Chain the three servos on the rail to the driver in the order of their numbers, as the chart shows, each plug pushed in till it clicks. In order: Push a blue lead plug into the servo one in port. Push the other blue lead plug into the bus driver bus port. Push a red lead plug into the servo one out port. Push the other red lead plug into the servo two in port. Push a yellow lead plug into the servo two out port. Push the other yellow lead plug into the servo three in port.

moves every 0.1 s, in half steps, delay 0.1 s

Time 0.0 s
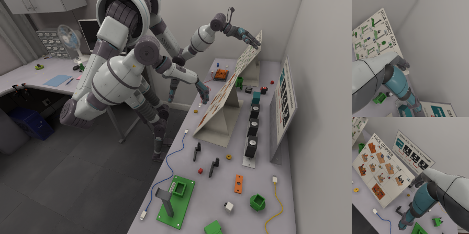C542 R501605392499600501600501491119t521486652i530630654m506630655e380611389 L609602514544536418429458443119t521513652i530370654m506370654e496646596

hold
L498492501
L493478504
L487456506
L481438508
L480434507e536482499
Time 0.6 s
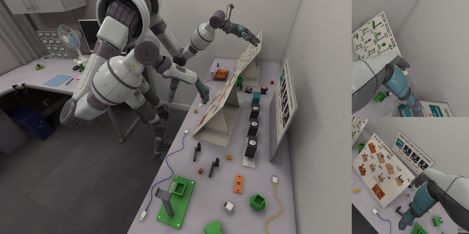C542 R501605392499600501600501491119t521486652i530630654m506630655e380611389 L607596515544536418429458443119t521513652i530370654m506370654e498646595

L484448506
L490470503
hold
hold
hold
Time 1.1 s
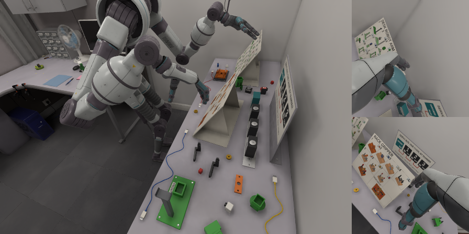C542 R501605392499600501600501491119t521486652i530630654m506630655e380611389 L604587516544536418429458443119t521514652i530370654m506370654e503643595

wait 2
B495496495
B488490487
B478482477
B470476469
B463470463
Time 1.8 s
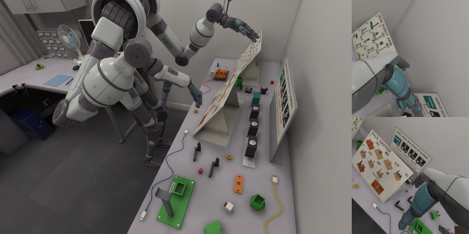C542 R490605386499600500599501487119t521486652i530630654m506630655e372610387 L599588505540536416427457447119t521514652i530370654m506370654e501643589

B459467459
B457465456
B456465455
B458467456
B461469460
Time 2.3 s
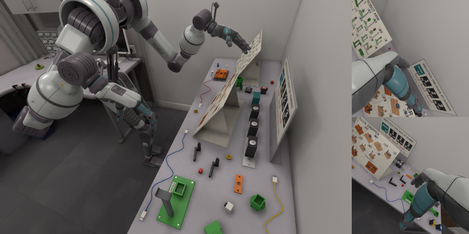C542 R446605364499600501596501473119t521486652i530630654m506630655e331611383 L571587466528536411420458458119t521514652i530370654m506370654e488643565

B466473465
B473478473
B482486481
B491493490
hold
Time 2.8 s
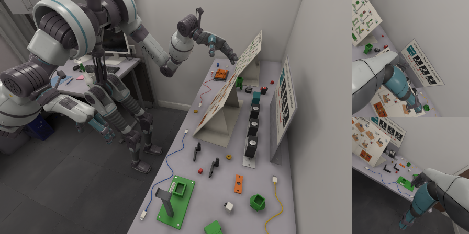C542 R414605353500600501593500463119t521486652i530630654m506630655e299611385 L548586442519536409416458466119t521514652i530370654m506370654e475643547

hold
hold
hold
hold
hold
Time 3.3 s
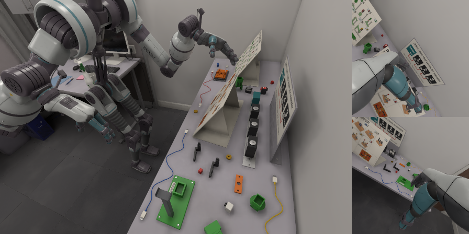C542 R414605354499600501593501463119t521486652i530630654m506630655e298611385 L549587442519536409416458466119t521514652i530370654m506370654e475643547

hold
hold
E504498
E524491
E553481
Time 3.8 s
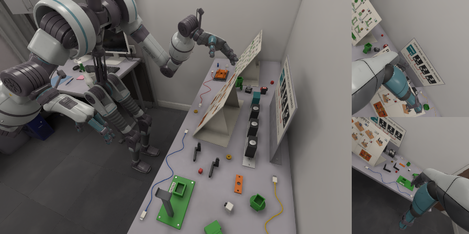C542 R414605353499600501593501463119t521486652i530630654m506630655e298611385 L549587442519536409416458466119t521514652i530370654m506370654e475643547

E580471
E591467
E579471
hold
hold
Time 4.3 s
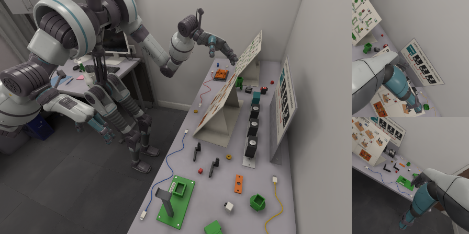C542 R414605353499600501593501463119t521486652i530630654m506630655e298611385 L549587442519536409416458466119t521514652i530370654m506370654e475643547

hold
hold
hold
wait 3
Li498500500m500515500
Li495500500m500548488
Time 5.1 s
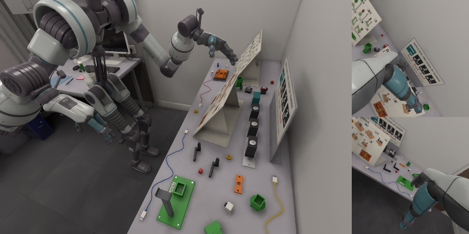C542 R414605353499600501593501463119t521486652i530630654m506630655e298611385 L549587442519536409416458466119t521514652i530370654m506370654e475643547

Li493500499m502569459
Li494500499m503557442
Lm503528452
hold
Lm500501493
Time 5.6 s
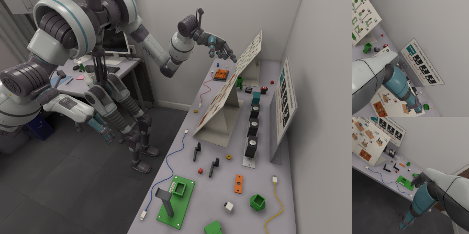C542 R414605353499600501593501463119t521486652i530630654m506630655e298611385 L549587442519536409416458466086t521514652i522371653m509445597e475643547

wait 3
R504500500
R509500499
R517502497501502497500
R524502497501502494500e516510492
R533502496501502494500e523514488
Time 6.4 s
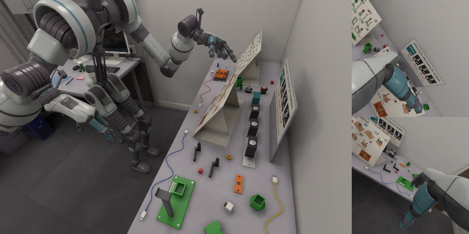C542 R416605353500600501593501462119t521486652i530630654m506630655e298610384 L549587442519536409416458466086t521514652i522371653m508445593e475643547

R540502496501502494500e529512482
R546504494500504493500e532510480
R553504495500504493500e534512476
R561502495499504491500e540512473
R568500495501504490500e545510469
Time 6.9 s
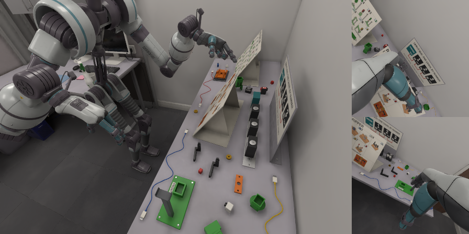C542 R426606352505600502592496460119t521486652i530630654m506630655e306613379 L549587442519536409416458466086t521514652i522371653m508445593e475643547

R571502496501504490500e547512470
R575498495500504488500e553510469
R581496496498504489500e554508466
R584496499498504489500e557504464
R588494501497504488500e557502464
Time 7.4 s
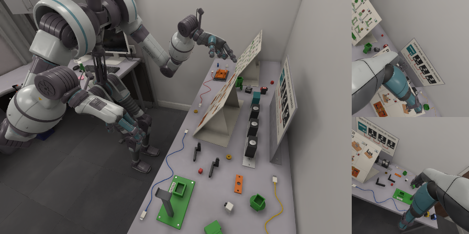C542 R445606351513599502590490457119t521486652i530630654m506630655e318615370 L549587442519536409416458466086t521514652i522371653m508445593e475643546

R589492503497504488500
R589490503496504486500
R589486503496504486500e559492463
R588486504496504486500e557488464
R587484502494504487500e556482462
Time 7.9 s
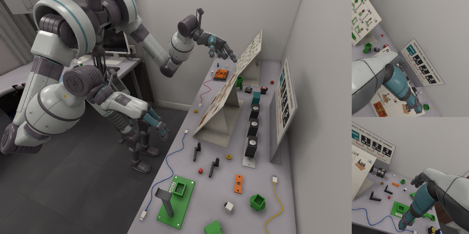C542 R467604351522598499586480454119t521486652i530630654m506630655e333613360 L549587442519536409416458466086t521514652i522371653m508445593e475642547

R585484503493504485500e556482465
R580484504491504486500e552478467
R577484506491502486500e550476466
R573482503491502486500e546470468
R568486502491502486500e543468471
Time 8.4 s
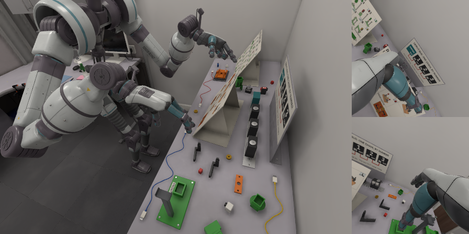C542 R488599352531595492582469452119t521486652i530630654m506630655e348607350 L549587442519536409416458466086t521514652i522371653m508445593e475642546

R564482500490502488500e540466473
R558484499491502489500e537466472
R554484499491502489500e533464474
R548486498491502489500e527464476
R543484494490502488500e524464478
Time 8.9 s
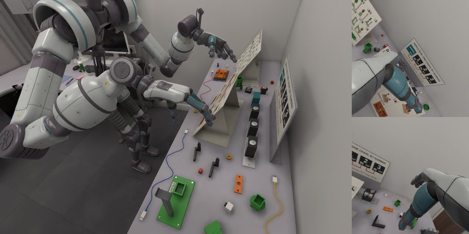C542 R504596351539591485578459453119t521486652i530630654m506630655e358599342 L549587442519536409416458466086t521514652i522371653m508445593e474643547

R536488494491502489500e520466480
R533490493492500491500e517468482
R529488493490500492500e515468483
R525492494491500494500e512470485
R521492492494500494500e509474487
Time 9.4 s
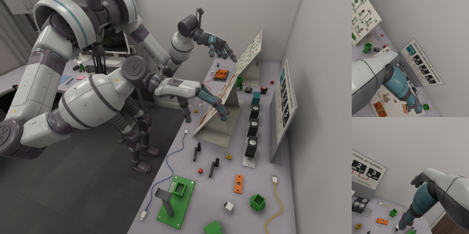C542 R514592349545586477574449456119t521486652i530630654m506630655e364590337 L549587442519536409416458466086t521514652i522371653m508445593e475643546

R518490491496500493500e508476490
R515494493495500496500e506480491
R511496495495500496500e505482492
R508494495e503486493
R505500497499500498500e502492496
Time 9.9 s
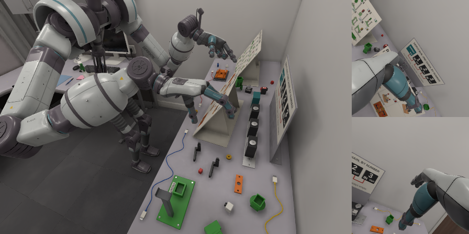C542 R518590347549583472572444458119t521486652i530630654m506630654e366584335 L549587442519536409416458466086t521514652i522371653m508445593e475642547

R503496498499500498500e501494497
Re500496500
hold
R500502500
hold
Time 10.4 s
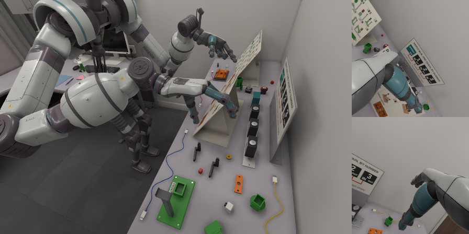C542 R519590347550582471571443459119t521486652i530630654m506630655e366583334 L549587442519536409416458466086t521514652i522371653m508445593e475642547

hold
hold
R512496516503500505500t500501500i500499500m500499500 L506496510505502497500t500499500i499507502
R527494535506500510500t500504501i500496501m500495500 L513492525514504491500t500496501i499512502
R550488561510500520500t500507501i500493501m500492500 L525488543524506485500t500493502i500514502
R565486580514500526500t500510501i500491501m500490500e638524517 L534488557529510482500t500490501i500513500
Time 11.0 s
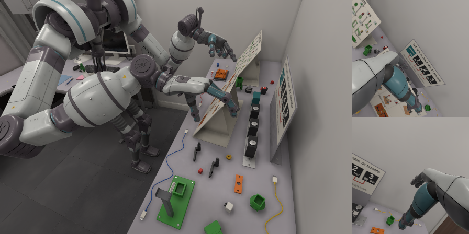C542 R521590350547584473573446458119t521488652i530628654m506629654e371585335 L549586444519539410414461466081t522512652i521377654m508445593e477641549

R573482593518500531500t500511500i500490500m500489500e661516526 L538484564531510478500t500489501i500511500
R573484593518500532500t500511500i500490500m500489500e662508535 L537484566533510477500t500489500i500510499
R571482594518498532500t500511500i500490500m500489500e660500543 L535478563533512477500t499490500i500510494
R568484592516498530500t500511500i500489500m500489500e654490549 L533484564534512479500t500490500i502511488
R570484593515498531500t500511500i500489500m500489500e650482557 L535484563534510479500t500491499i503510484
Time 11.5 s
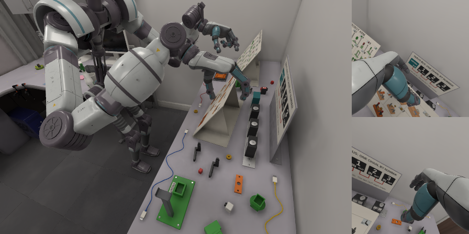C542 R537587372525596486583472452088t522504653i530612655m506612654e408589342 L558583459521559422407487466056t522497654i521397653m508445593e488631566

R572482592516498530500t500511500i500490500m500489500e644476563 L535482563534510479500t501491494i503509486
R573484593518498531500t500511500i500490500m500489500e636470570 L534484561534510479500t501491488i502509492
R572488592518500532500t500503500i500498500m500499500 L532486562534512479500t502490484i501509497
R571484590516500530500t501513499i500491499m500496499 L532482562533512477500t502491485i501510500
R569488591516500530500t500499500i500498500m500498500 L533484564533510477500t501490490i500505500e509446577
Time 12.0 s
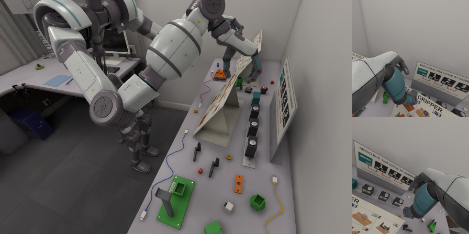C542 R553584395498600501588502452058t522519653i530597655m506597655e443583359 L567580476527575440404514475032t523481643i525413635m508445593e494618585

R569490594516498530500t500501500i500497500m500496500e601442578 L534486561533510477500t500490495i500505500e505446575
R569494594515498528500t500507499i500494499m500497500e587414563 L534486561533510477500t500491499i501504500
R561504585514498526500t499500500i501500500m500499500e570418555 L534484561533512477500
R547524574514500522500t500499500i500501500e556456559 L531486561533510477500t500494500i500502500
R524546556510500515500 L531488561534510479500t500498500
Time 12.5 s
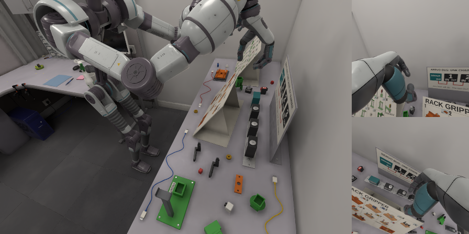C542 R569582419471595514584532455046t522526653i530591654m506594654e467567377 L576577492538583460408538492014t524467634i526421635m508445593e495604603

R506558536506500506500 L531484561533510477500t500498500
R488566519503500501500 L531484561533512477500t500498500
R481566512 L529488557531510478500t500500499i500502499m500500499
R483552506 L525490548524508482500t501496498i501505498m500501497
R489538505500500500500 L517496534519506488500t500498500i500499500m500501500
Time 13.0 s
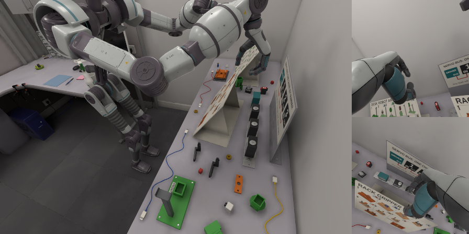C542 R570595429464592519581540457052t522522653i530594655m506594654e470573383 L585573508552583481417554513010t524463633i526422635m508445593e491592618

R495520503 L509498518t500497499i500502499m500500499
R499508503 L504498507t500500501i500497501m500500502
Li500499501
Lm500500501
hold
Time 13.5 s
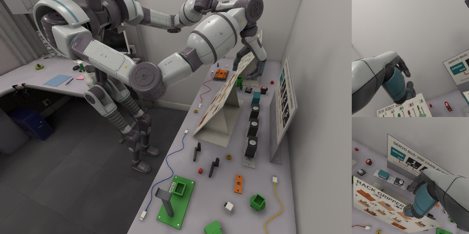C542 R568601429464592519581540457052t522522653i530594655m506594654e468576383 L587572513555582486420557520007t524461633i527422635m508446593e489588623

hold
R493508504
R485516510
R475530513
R469538515
R471546514501500502500e481528488
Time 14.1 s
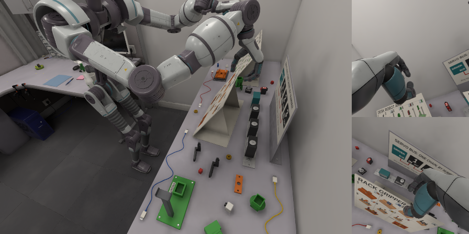C542 R566603431465592519581540457052t522522653i530594655m506594654e466579382 L587573513555582486420557520007t524462633i527422635m508446593e489588623

R477548512t500501500i500498500m500499500
R482544509t500505500i500495500m500495500
R483546511
R485536507i500495500m500495500
R489526505t500503500i500496500m500495500
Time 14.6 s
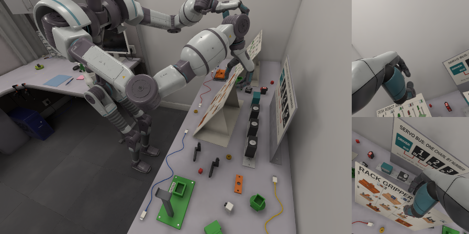C542 R560615434464591519581541457045t522525653i530590655m506590654e462586380 L587572513555582486420557520007t524462633i527422635m508446593e489588623

R494512502t500503500
Rt500503500i500498500m500498500
Ri500498500
Rt500510498i500492498m500497499
Rt499501500i500498500m500497500
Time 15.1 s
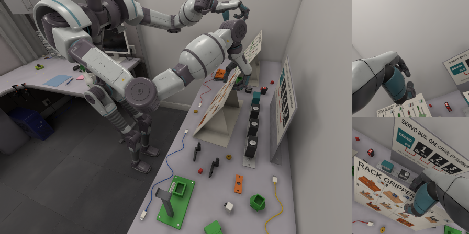C542 R558618435464591519581541457036t522529653i530585654m506586654e460588380 L587572513555582486420557520007t524462633i527422635m508446593e489588623

Rt499503500i500497500m500496500
Rt500501501i500499501m500497501
Ri500497501m500496501
Rt500503500i500496500m500495500
Rt500504500i500495500m500495500
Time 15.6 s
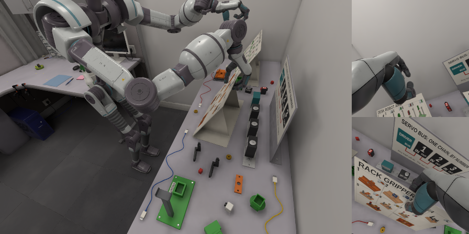C542 R558618435464591519581541457025t522535653i530580655m506580655e460588380 L587572513555582486420557520007t524462633i527422635m508446593e489588623

Ri500494500m500494500
Rt500503500i500495500m500495500
Rt500503500i500495500m500494500
Rt500504500i500500499m500500499
Ri500501500
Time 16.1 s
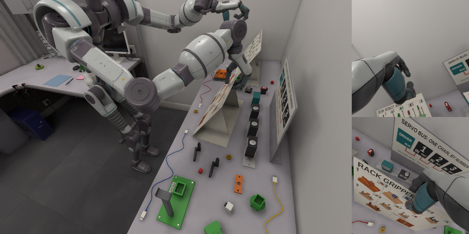C542 R558618434464591519581541457013t522539653i530573655m506572655e460588380 L587572513555582486420557520007t524462633i527422635m508446593e489588623

Rt500504500
Rt500504500i500501500m500501500
Rt500504500
Rt499504500
Rt499504500
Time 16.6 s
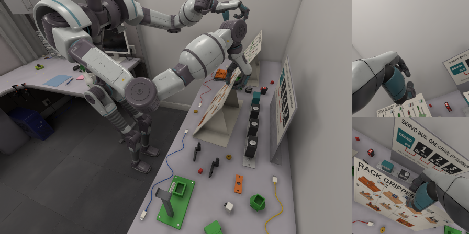C542 R558618435464591519581541457010t522545653i530575654m506575654e460588380 L587572513555582486420557520007t524462633i527422635m508446593e489588623

hold
Rt500504500
hold
Rt500502500i500499500m500499500
Rt502513495i500490497m500495498
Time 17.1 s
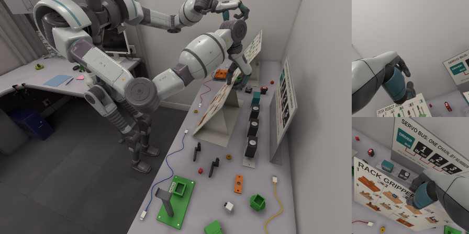C542 R558618435464591519581541457005t521550653i530575654m506575654e460588380 L587572513555582486420557520007t524462633i527422635m508446593e489588623

Rt500499500i500499500m500499500
Rt500497501i500501501
Rt501509497i500494498m500497499
Rt503523490i500484494m500492496
Rt504532484i499478491m501489495
